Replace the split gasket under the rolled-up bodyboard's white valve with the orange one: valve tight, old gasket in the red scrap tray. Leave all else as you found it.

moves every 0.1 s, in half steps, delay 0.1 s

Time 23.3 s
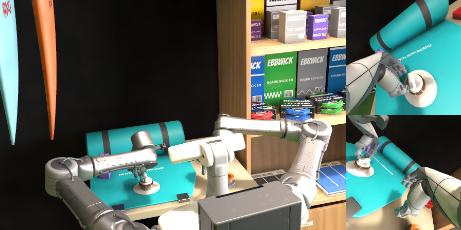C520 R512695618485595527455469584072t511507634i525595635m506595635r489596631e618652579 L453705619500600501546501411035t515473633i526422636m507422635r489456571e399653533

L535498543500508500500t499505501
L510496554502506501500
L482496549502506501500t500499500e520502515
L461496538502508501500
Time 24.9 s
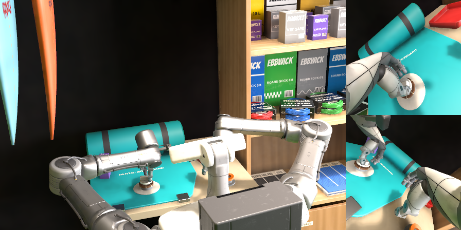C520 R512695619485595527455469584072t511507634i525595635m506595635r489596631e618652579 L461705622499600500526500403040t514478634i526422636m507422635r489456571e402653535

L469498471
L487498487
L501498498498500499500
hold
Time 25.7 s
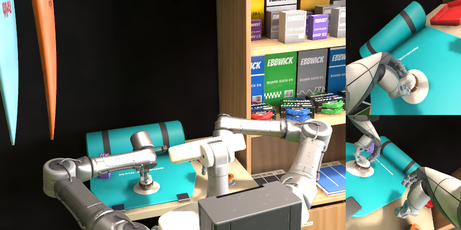C520 R512695619485595527455469584072t511507634i525595635m506595635r489596631e618652579 L457704619500600500526500403039t514477634i526422636m507422635r489456571e397653531

Lt501495500i500506500m500505500
Lt501496500i500506500m500505500
Lt501496500i500506500m500505500
Lt501496500i500506500m500505500
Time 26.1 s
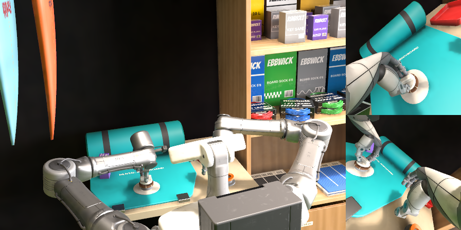C520 R512695619485595527455469584072t511507634i525595635m506595635r489596631e618652579 L457704619500600500526500403026t515471634i526430636m507428635r489456571e397653531

Lt501496500i500506500m500505500
Lt501496500i500506500m500505500
Lt501496500i500507500m500505500
Lt501496500i500502499m500501499
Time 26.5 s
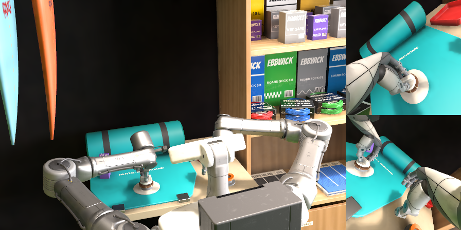C520 R512695619485595527455469584072t511507634i525595635m506595635r489596631e618652579 L457704619500600500526500403015t516467634i526437636m507434636r489456571e397653531

Lt501496500m500500499
Lt500497499i499506498m500503499
Lt501491497i498510498m500507498r500500498
Lt501486495i497513496m499510496r500500497
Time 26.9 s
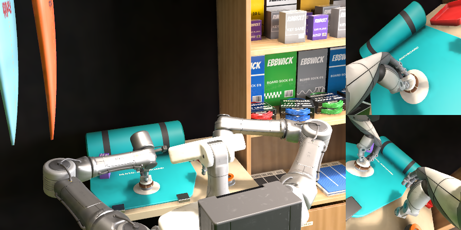C520 R512695619485595527455469584072t511507634i525595635m506595635r489596631e618652579 L457704619500600500526500403012t516464634i526437636m507435635r489456571e397653531

Lt501484495m499510496r500500497
L499500496500498500500t501484495r500500497
L499498496500486500500t501484495r500500497
L499498496500474500500t501484495r500500497
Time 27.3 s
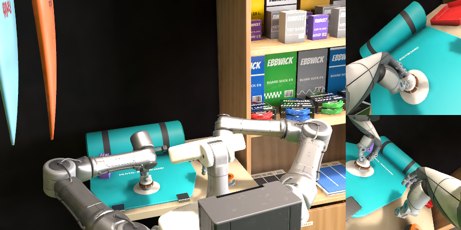C520 R512695619485595527455469584072t511507634i525595635m506595635r489596631e618652579 L456704619500600500526500404009t516464634i526439636m507437635r489456568e398653532

L501498496500466500500t501484495r500500497
L501496496500464500500t501484495r500499497
L501494496500468500500t501484495r500499497
L501490496499474502500t501484494r500499497
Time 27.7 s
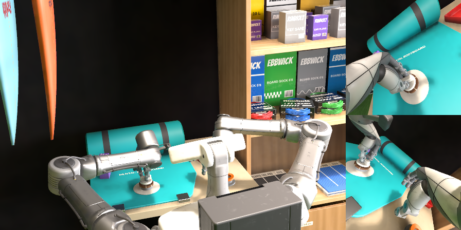C520 R512695619485595527455469584072t511507634i525595635m506595635r489596631e618652579 L456704619500600500547500412009t516464634i526439636m507437635r489456564e401653535

L501486496499484502500t501484494r500499498
L499484497t501484494i498511496
L499476497t501483494r500498499
L497468497500502500500t501483495m500507497
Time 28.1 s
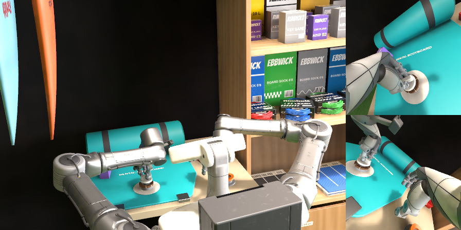C520 R512695619485595527455469584072t511507634i525595635m506595635r489596631e618652579 L457702619500600500557500418009t516464634i526440636m507438635r489455561e404651537

L483468493502508501500t501483495e486482485
L468474488506516502500t501483495
L463482484508522502500t501483494
R494498498 L464490482510528503500t501483494
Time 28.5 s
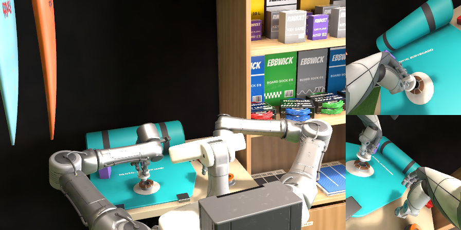C520 R512695619485595527455469584072t511507634i525595635m506595635r489596631e618652579 L453696618499600502552502415009t516464634i526440636m507438635r489453560e401648533

R484500499499500497500 L463494484510532503500t501483494
R465502499497500497500 L463500484510534503500t500483495
R435504500491500495500 L461504483511534504500t500483495
R408508500488498492500 L461506483512534502500t500483495
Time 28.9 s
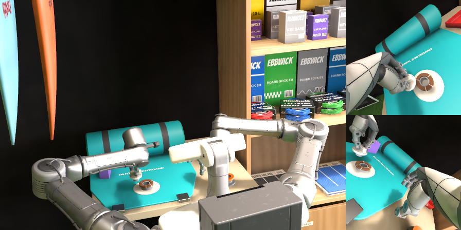C520 R508695619486596526455471584072t511507634i525595635m506595635r489596631e614653581 L446695615497600509532509406009t516464634i526440636m507438635r489453560e390650523

R391510499486498491500 L459508485511534499500t500483494
R387510499486498491500 L459510485511534499500t500483494
R386510501486498491500 L457512482511534499500t500483494i498510497e461512439
R388512502486498491500 L459514483511534499500t500483494
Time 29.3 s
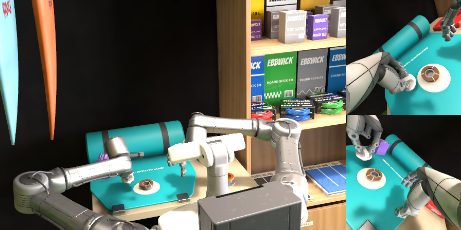C520 R487698619492599515452483586072t511507634i525595635m506595635r489596631e591653590 L437697613499598518507518402009t516464634i526440636m507438635r489453560e380654511

R395512500485498493500 L459514483511534499500t500483494
R403516500487498494500 L463514484511532499500t500483494
R424522501491498495500 L472512489509522499500t500483494
R449532501494498498500 L483506493506514500500t500483494
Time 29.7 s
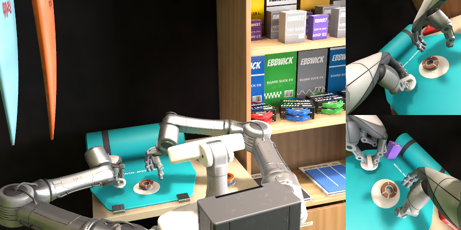C520 R464701619499600504450496587072t511507634i525595635m506595635r489596631e566655592 L429701609505597525483525405009t516464634i526440636m507437635r489453560e373656498

R474538502498500499500 L495500496t500483494
R489538501500500500500 L501498498500502500500t500483494
R498530499 Lt500483494
R501520498 Lt500483494
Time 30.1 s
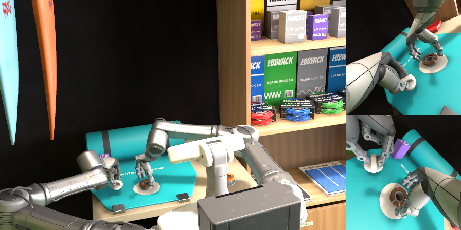C520 R457709619501600500450500586072t511507634i525595635m506595635r489596631e557659591 L426702609506596527477528407009t516464634i526440636m507437635r489453560e372657495

R503508499 Lt500483495
R503502499 Lt500483495
Lt500483495
Lt500483494
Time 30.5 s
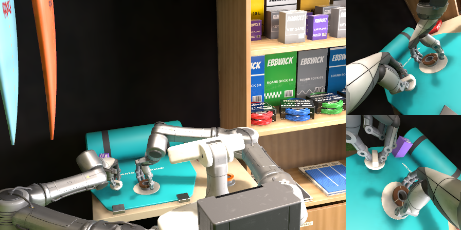C520 R456712619501600501450500586072t511507634i525595635m506595635r489596631e557660592 L426702609507596527477528407009t516464634i526440636m507437635r489453560e372657495

Lt500483494
Lt500483494
Lt500483494
Lt500483494
R504498499 L504498499t500483494
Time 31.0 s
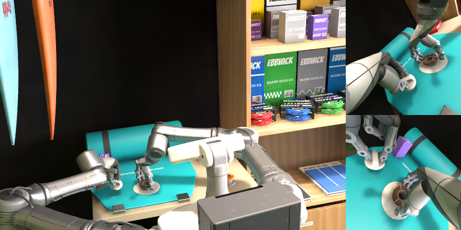C520 R456712619500600501450500586072t511507634i525595635m506595635r489596631e557660592 L426702609507596527477528407009t516464634i526440636m507437635r489453560e372657495

L506498500t500483494
R504498499 Lt500483494
Lt500483494
Lt500483494
Lt500483494
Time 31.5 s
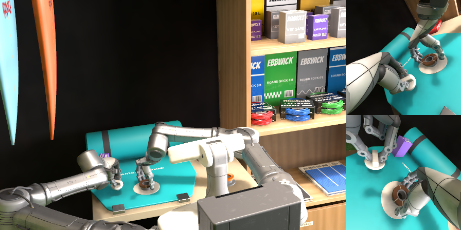C520 R457712619500600501450500586072t511507634i525595635m506595635r489596631e557660592 L427702609507596527477528407009t516464634i526440636m507437635r489453560e372657495

Rt501503500i500496500m500497500r500497500 Lt500483494
Rt501507500i500493500m500493500r500493500 Lt500483494
Rt502510500i500495500m500490500r500490500 Lt500483495
Rt501505500i500495500m500495500r500495500 Lt500483495
Rt501504500i500495500m500496500r500495500 Lt500483494
Rt500502500i500498500m500499500r500496500 Lt500483494
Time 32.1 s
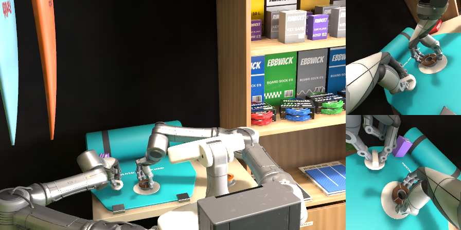C520 R457712619500600501450500586058t513514634i525589635m506587635r489587631e557660592 L427702609507596527477528407009t516464634i526440636m507437635r489453560e372657495

Rt500508500i500497500m500498500 Lt500483494
Rt501514499i500494500m500497499 Lt500483494
R503494499t501514498m500496499 Lt500483494
R503488499t501515498i499491499m500493499r500498500 Lt500483494
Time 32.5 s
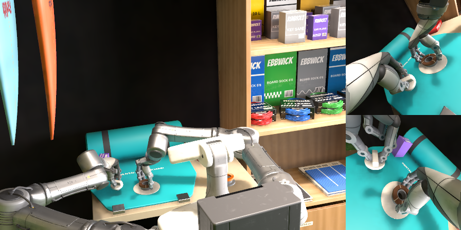C520 R457712619500600501450500586056t513515634i525588635m506587636r489583631e557660592 L427702609507596527477528407009t516464634i526440636m507437635r489453560e372657495

R508478502t501514498r500497500 Lt500483494
R516464509t500514498i499491499 Lt500483494
R534458517504504501500t500513498i500491499m500493499r500497500 Lt500483494
R557460525507510504500t500508499i500494499m500496499 Lt500483494
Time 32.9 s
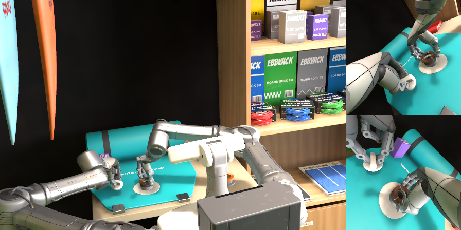C520 R458708620500600501450500586050t513519634i524585635m507585635r489581631e558658592 L427702609507596527477528407009t516464634i526440636m507437635r489453560e372657495

R577470533511514506500t499505500i500496500 Lt500483495
R589480543515518505500t499502500i500498500m500499500 Lt500483495
R593488549517522506500t499501500i500499500 Lt500483495
R592492553517522506500t499501500i500501500e568502497 Lt500483494
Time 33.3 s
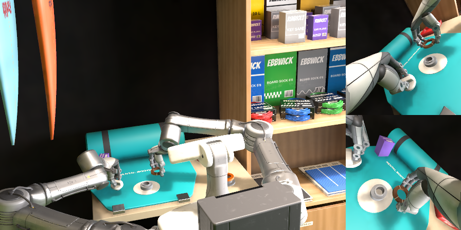C520 R472702627497600509458491590047t513519634i525583635m507583635r489579631e572654592 L427702609507596527477528407009t516464634i526440636m507437635r489453560e372657495

R591494557515522505500t499500500e564508496 Lt500483494
R588494560513522504500t499500500m499500500 Lt500483494
R585496563511524504500t499500500 Lt500483494
R579498568510524503500t499501500 Lt500483494
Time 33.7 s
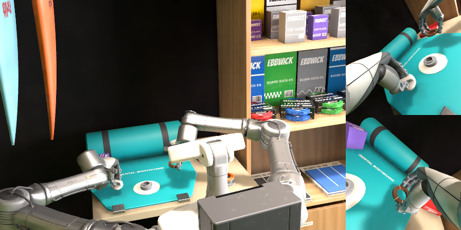C520 R491700640496598521474479594050t513517634i525584635m507583635r489579631e587654591 L427702609507596527477528407009t516464634i526440636m507437635r489453560e372657495

R576500571506522502500t499501500 Lt500483494
R572502576504522501500t499501500m501500500 Lt500483494
R567502578504522501500 Lt500483494m499506497
R563502584502522501500 Lt500483494
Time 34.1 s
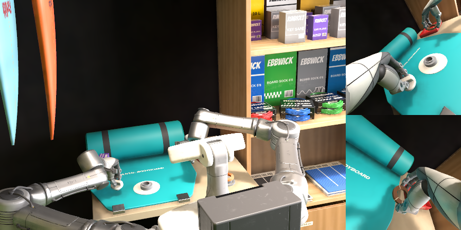C520 R507701656498597526491474596052t513516634i525585635m506584635r489579631e594655589 L427702609506596527477528407009t516464634i526440636m507437635r489453560e372657495

R562502587500522500500m500499500 Lt500483494
R560504589500522500500 Lt500483495
R555504589500520500500 Lt500483495
R550504587500520500500 Lt500483495
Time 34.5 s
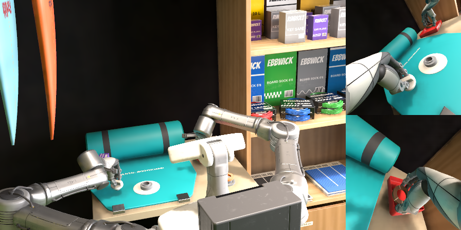C520 R521702674502597525506475597053t513516634i525585635m507584636r489579631e593657590 L427702609506596527477528407009t516464634i526440636m507437635r489453560e372657495

R541504574500518500500 Lt500483494
R528502551500512500500 Lt500483494
R514500528 Lt500483494
R505498510503502499500 Lt500483494
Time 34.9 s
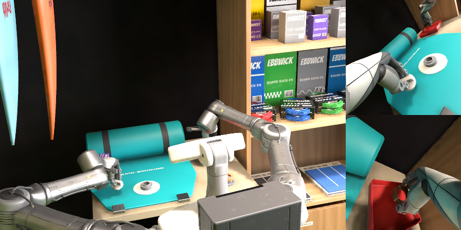C520 R530703690505597523518477595053t513516634i525585635m507584636r489579631e586659591 L427702609506596527477528407009t516464634i526440637m507437635r489453560e372657495

Rt500505499 Lt500483495i497510496
Rt500505499 Lt500483495
Rt500505499i500498500 Lt500483495
Rt500503500m500498500 Lt500483495i498511496
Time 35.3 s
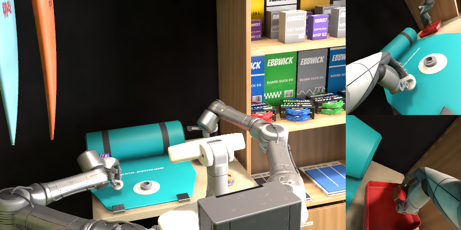C520 R530703692505597524519476595052t513517634i525585635m507585636r489579631e584659592 L427702609506596527477528407009t516464634i526440636m507437635r489453560e372657495

Rt499503500 Lt500483494
R499496497t499502500i500499500 Lt500483494
Rt499502500 Lt500483494
Rt499502500m500499499 Lt500483494
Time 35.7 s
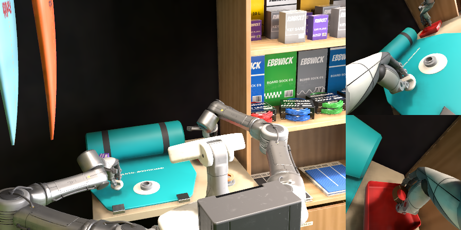C520 R530703692505597524519475595052t513517634i525585635m507584636r489579631e584659592 L427702609506596527477528407009t516464634i526440636m507437635r489453560e372657495

Rt500502500 Lt500483494
Rt500502500 Lt500483495
R501498496t500502500 Lt500483495
R501504496t500502500 Lt500483494
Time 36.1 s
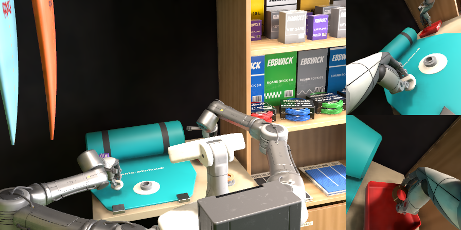C520 R530703692505597524519475595052t513516634i525585635m507584635r489579631e584659592 L427702609506596527477528407009t516464634i526440636m507437635r489453560e372657495

R501512496t500502500 Lt500483494
R501520498t500503500 Lt500483494
R501526498t500504499 Lt500483494
R501528496t500504499 Lt500483494
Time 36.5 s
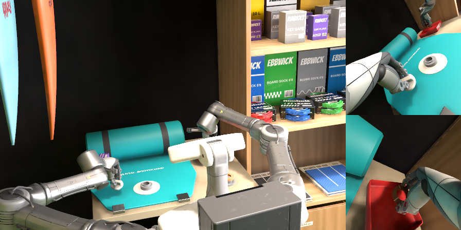C520 R530705692505597524519475595052t513516634i525585635m507584635r489579631e584660592 L427702609506596527477528407009t516464634i526440636m507437635r489453560e372657495

R501526496t500503499 Lt500483494m500506498
R501520496t500504500i500498500m500498500 Lt499483494
R501516496t500505500i500497500 Lt499483495
Rt500506500 Lt499484494m499507497
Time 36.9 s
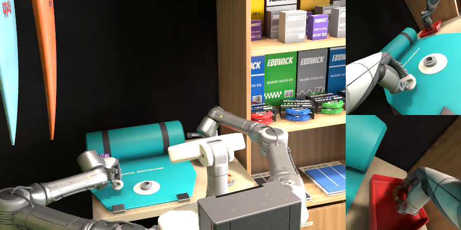C520 R530711691505597524519475595052t513517634i525585635m507584635r489579631e585662592 L427702609506596527477528407009t516464634i526440636m507437636r489453560e372657495

Rt500505500 Lt499484494
Rt499503500i500498500 Lt499483494
Rt499502500i500499500 Lt499483494
Rt499501500m500499500 Lt499483495
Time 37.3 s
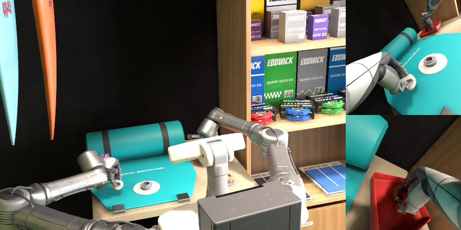C520 R530713691505597524519475595051t513517634i525585636m507584635r489579631e585663592 L427702609506596527477528407009t516464634i526440636m507437636r489453560e372657495

R501496498 Lt499483495
R501494498t500501500i500501500m500501500 Lt499483494
R501490498t500500499r500501500 Lt499483494
R501484496t500499500i500501500m500502500r500502500 Lt499483494
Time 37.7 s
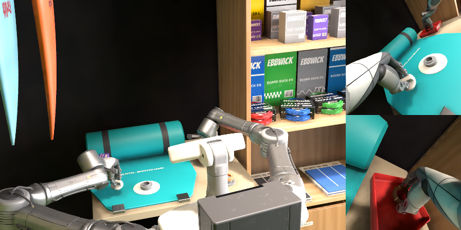C520 R530712691505597524519475595052t513517634i525585636m507584636r489579631e585663592 L427702609506596527477528407009t516464634i526440636m507437636r489453560e372657495

R502472492i500501500 Lt499484494
R502462486t500497500i500503500m500503500r500504500 Lt499484494
R507458466502496501500t499494500i500506500m500506500r500509500 Lt499483494
R512460443502492501500t499492500i500509500m500509500r500515500 Lt499483495
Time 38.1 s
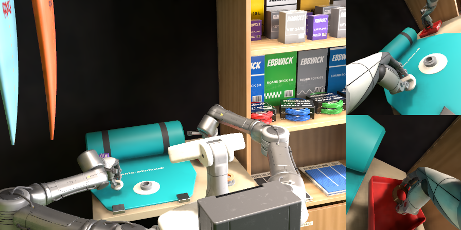C520 R530707690505597524519475595056t513515634i525587636m507587636r489581631e586660592 L427702609506596527477528407009t516464634i526440636m507437636r489453560e372657495

R518468419502488501500t498490500i500510500m500511500r500515500e576488480 Lt499483495
R521478404500482500500t499491500i500509500m500509500r500512500 Lt499483495
R521488395498480499500 Lt499483494
R522492392496478499500 Lt499483494
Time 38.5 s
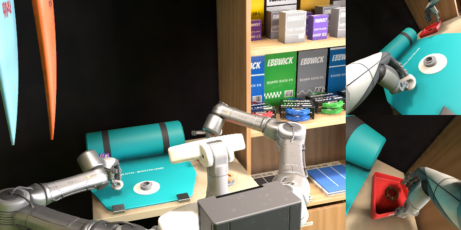C520 R533701675503596527510473596078t511504634i525598636m507598636r489598632e602656587 L427702609507596527477528407009t516464634i526440636m507437636r489453560e372657495

R521498389492478499500 Lt499483494
R523502390487478500500 Lt499484494
R522504392485478500500 Lt499484494
R520506393484480499500 Lt499484494
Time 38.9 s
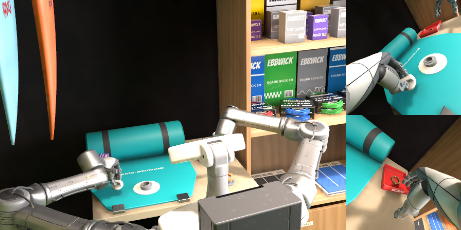C520 R537700652500597523495477597083t510501634i525601636m507600636r489601632e619653579 L427702609507596527477528407009t516464634i526440636m507437636r489453560e372657495

R519508395484480499500 Lt499483495
R519510403484482497500 Lt499483495
R516508425486486498500 Lt499484495
R510504451490490499500 Lt499483494
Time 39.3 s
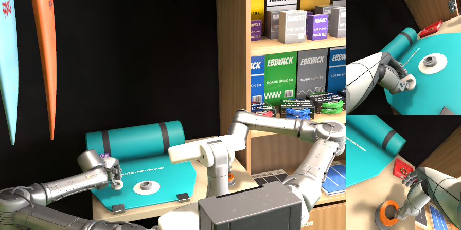C520 R542702631498599514481486597083t510501634i525601636m507600636r489601632e630651570 L427702609506596527477528407009t516464634i526440636m507437636r489453560e372657495

R504502476 Lt499483494
R501500492496498501500 Lt499483494
Lt498484494
Lt498484494
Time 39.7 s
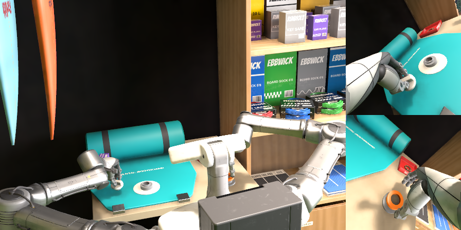C520 R543703624498600509477491597083t510501634i525601636m507600636r489601632e633651568 L427702609506596527477528407009t516464634i526440636m507437636r489453560e372657495

Lt498484495
Lt498484495
Rm500499500r500499500 Lt498484495
R498508499490500497500t501504500i500496500m500495500r500496500 Lt498483494
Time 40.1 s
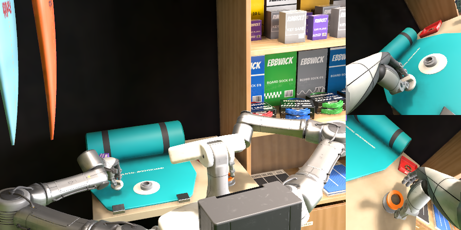C520 R543703624498600509477491597083t510501634i525601636m507600636r489601632e633651568 L427702609506596527477528407009t516464634i526440636m507437636r489453560e372657495

R496520499483500494500t501507500i500493500m500492500r500492500 Lt498483494i498510496
R496530499t502510500i500490500m500489500r500490500 Lt498483494
R499532497496500499500t502510500i500489500m500490500r500489500 Lt498483494
R501528496t501509500i500496500m500495500r500495500 Lt498483494
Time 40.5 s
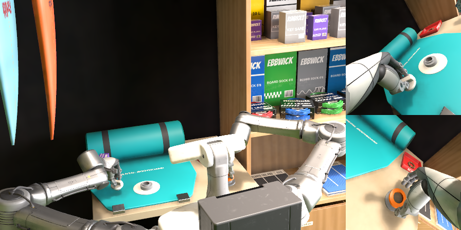C520 R542707624500600501477499597069t512508634i525594636m507593636r489593632e631652570 L427702609506596527477528407009t516464634i527440636m507437636r489453560e372657495

R501522496t500503500i500496500m500497500r500496500 Lt498483494
R501512498t500498500i500497500 Lt498483494
Rt500503500m500498500r500495500 Lt498483494
Rt500509499i499495499m500497499r500499500 Lt498483495
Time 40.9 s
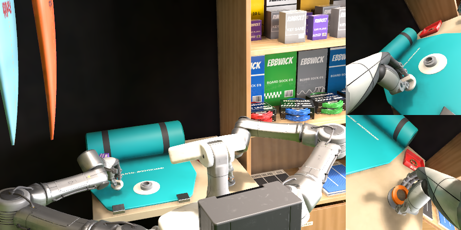C520 R542712624500600500476500597057t512513634i525587636m507587636r489587632e631654571 L427702609506596527477528407009t516464634i527440636m507437636r489453560e372657495

Rt501516498i499492499m500495499r500495500 Lt498483495
Rt501514498m500495499 Lt498483494
Rt500511499m500494499r500494500 Lt498483494
Rt499506500i500495500m500495500 Lt498483494
